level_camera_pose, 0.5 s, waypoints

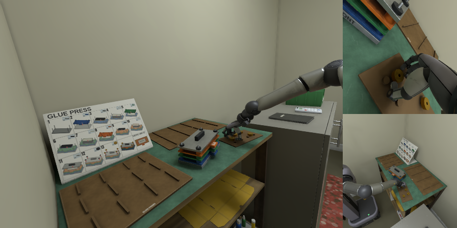R 289 356 759, 0 100 -1, -69 0 72, 22, tips 14 15 91, 14 64 92, 5 37 62, -8 34 55. Base. Camera 366, -2 24 97, 100 10 0
R572589440500600499431500572022t500500500i500500500m500500500r500500500 B500500500

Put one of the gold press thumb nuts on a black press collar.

R572589440500600499431500572012t501506500i501491500
